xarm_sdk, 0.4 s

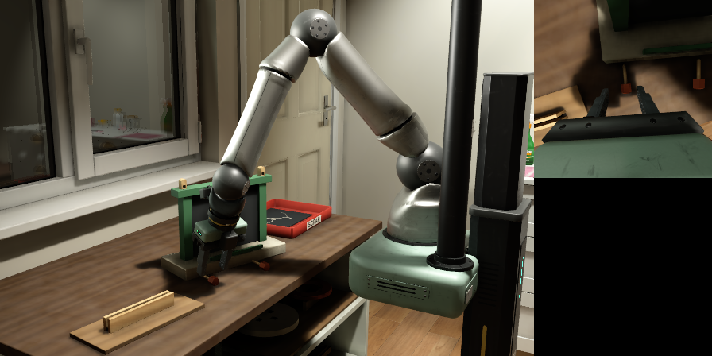R 427 273 48, 32 -11 -94, -33 -94 0, 50. Camera -326 1251 515, 52 -83 -21, -85 -53 0
arm.set_servo_cartesian([427.3, 272.9, 47.7, -179.8, -20.0, -19.4])
arm.set_gripper_position(387)

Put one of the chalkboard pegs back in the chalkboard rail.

arm.set_servo_cartesian([427.9, 265.7, 17.4, -180.1, -20.4, -18.7])
